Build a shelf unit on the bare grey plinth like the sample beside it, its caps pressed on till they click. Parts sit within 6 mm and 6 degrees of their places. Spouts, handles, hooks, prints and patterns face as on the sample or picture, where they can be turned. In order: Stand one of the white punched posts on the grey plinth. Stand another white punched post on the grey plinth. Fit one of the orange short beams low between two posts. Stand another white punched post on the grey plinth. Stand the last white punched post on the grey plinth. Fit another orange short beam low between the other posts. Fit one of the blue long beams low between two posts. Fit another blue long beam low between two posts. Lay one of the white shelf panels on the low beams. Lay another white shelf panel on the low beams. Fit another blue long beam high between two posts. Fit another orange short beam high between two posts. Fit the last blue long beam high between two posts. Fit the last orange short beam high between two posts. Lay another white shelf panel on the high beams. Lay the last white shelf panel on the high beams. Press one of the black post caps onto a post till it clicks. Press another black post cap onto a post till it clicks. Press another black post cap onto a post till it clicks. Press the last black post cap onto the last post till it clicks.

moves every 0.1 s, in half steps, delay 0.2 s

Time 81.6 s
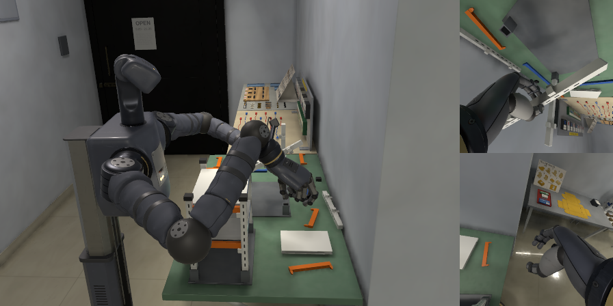C521 R537632500503596528593508464040t515520625i524574625m506575625r490540567l478539559e472623437 L536676678515507599447417514015t515468624i524438625m506438625r490458556l478458551e463634686

L498498502
hold
hold
hold
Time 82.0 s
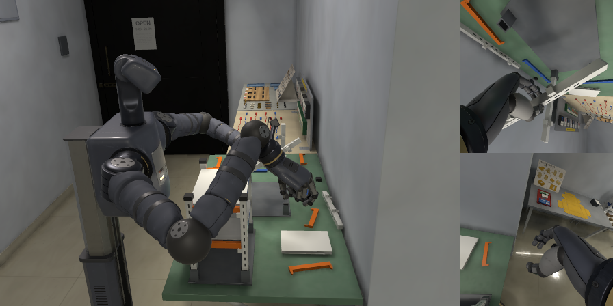C521 R537632500503596528593508464040t515520625i524574625m506575625r490540567l478539559e472623437 L536676679514507599445418514015t515468624i524438625m506438625r490458556l478458551e462634687

hold
L500498500
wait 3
Le494516499
Le489534496
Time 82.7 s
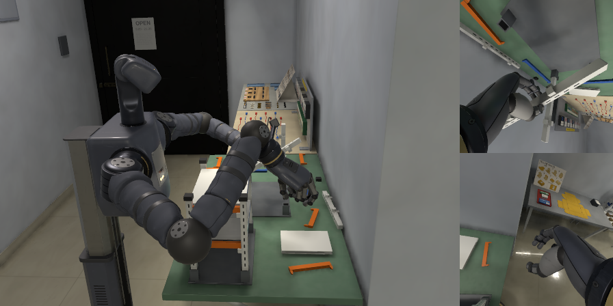C521 R537632500503596528593508464040t515520625i524574625m506575625r490540567l478539559e472623437 L536676679514507599445418514015t515468624i524438625m506438625r490458556l478458551e462634687

L498500500e487540494
Le487542492
Le486544490
Le486546488
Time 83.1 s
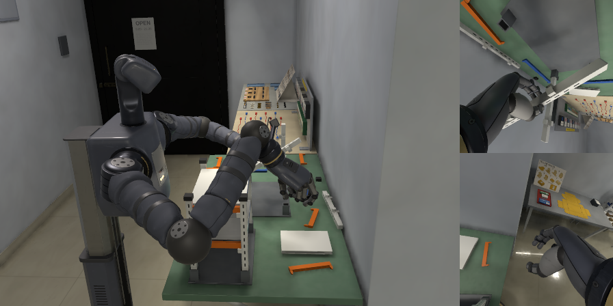C521 R537632500503596528593508464040t515520625i524574625m506575625r490540567l478539559e472623437 L536676679514507599445418514015t515468624i524438625m506438625r490458556l478458551e459642686

Le488546486
Le487550482
Le486552478
L500498498502500500500e486554474
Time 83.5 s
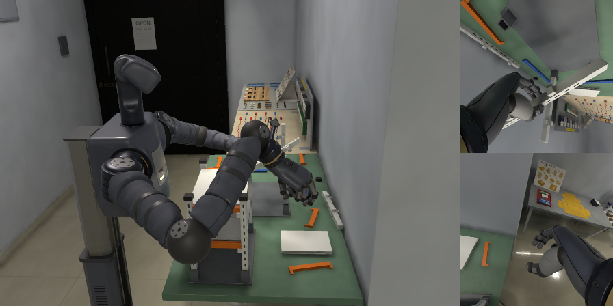C521 R537632500503596528593508464040t515520625i524574625m506575625r490540567l478539559e472623437 L536676679514507599445418514015t515468624i524438625m506438625r490458556l478458551e456652682

Le487556468
Le488560463
Le487560459
L500500500e491544467
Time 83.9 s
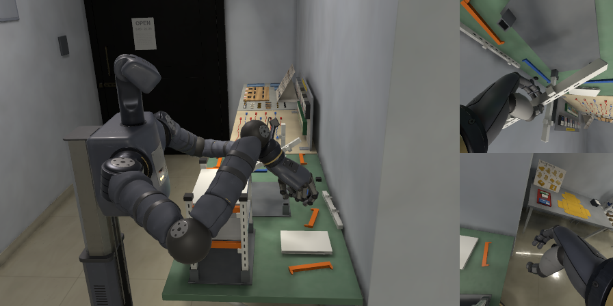C521 R537632500503596528593508464040t515520625i524574625m506575625r490540567l478539559e472623436 L536676679514507599445418514015t515468624i524438625m506438625r490458556l478458551e454664676

Le495518485
hold
L498498500
hold
